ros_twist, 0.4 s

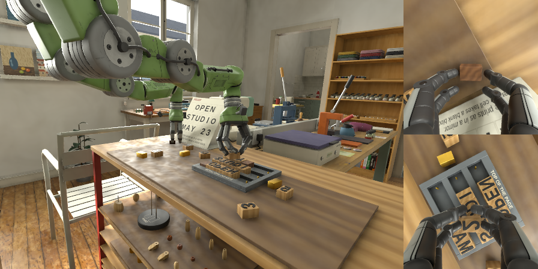R 581 -102 79, -12 -29 -95, -94 35 1, 5, tips 18 -13 142, 18 8 141, -18 26 146, -18 -25 146. L 604 328 31, 0 0 -100, 46 89 0, 46, tips 19 31 147, 18 -31 147, -18 -31 147, -18 31 147. Base. Camera 42 -614 285, 60 78 -20, 80 -60 3

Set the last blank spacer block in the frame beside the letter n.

right_twist: {linear: {x: 0.115, y: -0.125, z: -0.015}, angular: {x: 0.01, y: 0.00, z: 0.95}}
right_gripper: {position: 0.005}
right_thumb: {thumb_x: 0.000, thumb_y: 0.000, thumb_z: 0.000}
right_index: {index_x: 0.000, index_y: 0.000, index_z: 0.000}
right_middle: {middle_x: 0.000, middle_y: 0.000, middle_z: 0.000}
right_ring: {ring_x: 0.000, ring_y: 0.000, ring_z: 0.000}
left_twist: {linear: {x: 0.000, y: -0.001, z: 0.000}, angular: {x: 0.00, y: 0.00, z: 0.00}}
left_gripper: {position: 0.046}
left_thumb: {thumb_x: 0.000, thumb_y: 0.000, thumb_z: 0.000}
left_index: {index_x: 0.000, index_y: 0.000, index_z: 0.000}
left_middle: {middle_x: 0.000, middle_y: 0.000, middle_z: 0.000}
left_ring: {ring_x: 0.000, ring_y: 0.000, ring_z: 0.000}
cmd_vel: {linear: {x: 0.000, y: 0.000}, angular: {z: 0.000}}
